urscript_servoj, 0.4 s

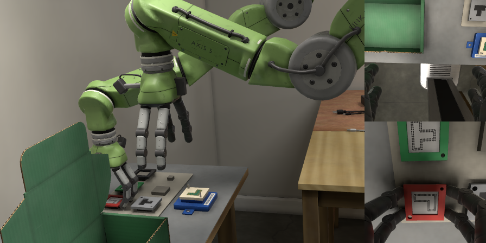R joints -23 34 21 21 153 91 -4, 581 10 21, 0 0 -100, -100 0 0, 55, tips 18 -36 147, 18 36 147, -18 35 147, -18 -37 147. L joints -5 -56 88 83 114 155 -152, 352 175 217, 0 0 -100, 0 -100 0, 126, tips 18 74 147, 18 -74 147, -18 -74 147, -18 74 147. Torso joints 820. Base. Camera 18 953 495, 35 -90 -26, -94 -33 -9
servoj([-0.3927, 0.5997, 0.3679, 0.3612, 2.6736, 1.5843, -0.0746]) # right
rq_move(143) # right
set_thumb([0.018, -0.036, 0.147]) # right
set_index([0.018, 0.036, 0.147]) # right
set_middle([-0.018, 0.035, 0.147]) # right
set_ring([-0.018, -0.037, 0.147]) # right
servoj([-0.0831, -0.9823, 1.5433, 1.4572, 1.9850, 2.7102, -2.6443]) # left
rq_move(0) # left
set_thumb([0.018, 0.074, 0.147]) # left
set_index([0.018, -0.074, 0.147]) # left
set_middle([-0.018, -0.074, 0.147]) # left
set_ring([-0.018, 0.074, 0.147]) # left
set_torso([0.820])
set_base([0.000, 0.000, 0.0000])

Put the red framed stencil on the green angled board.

servoj([-0.4041, 0.2622, 0.7213, 0.5561, 2.5500, 1.8626, 0.1471]) # right
rq_move(178) # right
set_thumb([0.018, -0.025, 0.144]) # right
set_index([0.018, 0.018, 0.143]) # right
set_middle([-0.018, 0.016, 0.142]) # right
set_ring([-0.018, -0.019, 0.143]) # right
servoj([-0.0841, -0.9865, 1.5442, 1.4617, 1.9842, 2.7108, -2.6440]) # left
set_base([0.000, 0.000, 0.0001])
